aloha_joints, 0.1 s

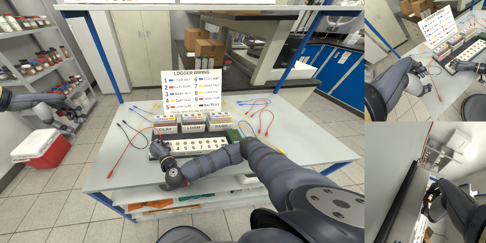R joints 52 30 -96 116 -35 -81 19, 529 -58 70, 86 -45 -24, 49 86 12, 0, tips 15 36 106, 19 56 108, 6 45 63, -10 43 56, -22 42 51. L joints 80 60 -53 107 99 -77 24, 500 202 302, -17 -30 -94, -87 50 0, 26, tips 15 -26 124, 21 -67 125, 4 -67 125, -12 -68 122, -28 -70 109. Torso joints 712. Base. Head -19 43. Camera 128 -26 569, 69 -24 -68, -33 -94 0
[1.389, 1.055, -0.921, 1.871, 1.730, -1.350, 0.411, 0.27, 0.015, -0.026, 0.124, 0.021, -0.067, 0.125, 0.004, -0.067, 0.125, -0.012, -0.068, 0.122, -0.028, -0.070, 0.109, 0.903, 0.517, -1.676, 2.023, -0.610, -1.410, 0.337, 0.00, 0.015, 0.036, 0.106, 0.019, 0.056, 0.108, 0.006, 0.045, 0.063, -0.010, 0.043, 0.056, -0.022, 0.042, 0.051, 0.712, 0.000, 0.000, 0.000, -0.335, 0.748]

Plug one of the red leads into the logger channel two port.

[1.391, 1.052, -0.922, 1.867, 1.729, -1.352, 0.411, 0.27, 0.015, -0.027, 0.124, 0.021, -0.067, 0.126, 0.004, -0.067, 0.125, -0.012, -0.068, 0.122, -0.028, -0.070, 0.109, 0.895, 0.512, -1.683, 2.010, -0.614, -1.408, 0.340, 0.00, 0.020, 0.051, 0.098, 0.023, 0.038, 0.094, 0.006, 0.044, 0.063, -0.010, 0.043, 0.055, -0.021, 0.042, 0.051, 0.712, 0.000, 0.000, 0.000, -0.335, 0.748]
